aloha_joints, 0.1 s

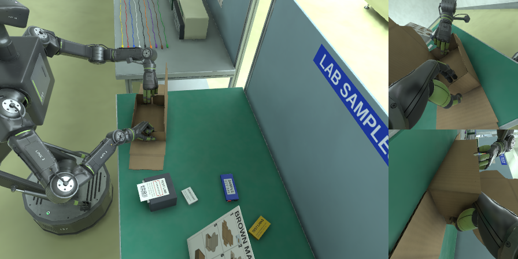R joints 51 47 -76 108 18 -29 -8, 542 -101 27, 76 -5 -65, 16 98 12, 0, tips 9 40 123, 24 50 125, 7 52 124, -10 43 56, -22 42 51. L joints 48 28 -32 74 88 -88 -64, 517 142 51, -3 -17 -99, 0 99 -17, 37, tips 15 -21 124, 24 -73 125, 6 -72 125, -10 -40 66, -22 -40 59. Torso joints 379. Base. Camera 531 -945 1117, 15 62 -77, 99 -12 10
[0.836, 0.495, -0.565, 1.293, 1.529, -1.543, -1.119, 0.38, 0.015, -0.021, 0.124, 0.024, -0.073, 0.125, 0.006, -0.072, 0.125, -0.010, -0.040, 0.066, -0.022, -0.040, 0.059, 0.890, 0.818, -1.325, 1.882, 0.306, -0.497, -0.142, 0.00, 0.009, 0.040, 0.123, 0.024, 0.050, 0.125, 0.007, 0.052, 0.124, -0.010, 0.043, 0.056, -0.022, 0.042, 0.051, 0.379, 0.000, 0.000, 0.000]

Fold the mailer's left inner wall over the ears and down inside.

[0.836, 0.496, -0.568, 1.299, 1.524, -1.541, -1.117, 0.38, 0.015, -0.021, 0.124, 0.024, -0.073, 0.125, 0.006, -0.073, 0.125, -0.010, -0.041, 0.065, -0.021, -0.040, 0.059, 0.849, 0.808, -1.314, 1.867, 0.246, -0.489, -0.138, 0.00, 0.021, 0.082, 0.098, 0.017, 0.027, 0.114, 0.004, 0.034, 0.113, -0.010, 0.043, 0.056, -0.021, 0.042, 0.050, 0.379, 0.000, 0.000, 0.000]
